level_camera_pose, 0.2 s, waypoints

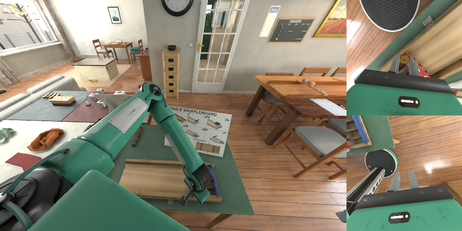R 463 398 58, 0 100 0, 100 1 -4, 24. L 98 665 185, -1 100 -1, -58 0 82, 25. Base. Head 26 40. Camera 739, 0 65 76, 100 0 0
R616600265500600500600501496024 L525666296499600499442500582025 B500500500 E500500

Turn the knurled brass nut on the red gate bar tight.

L525666297499600501467499594000 E499500
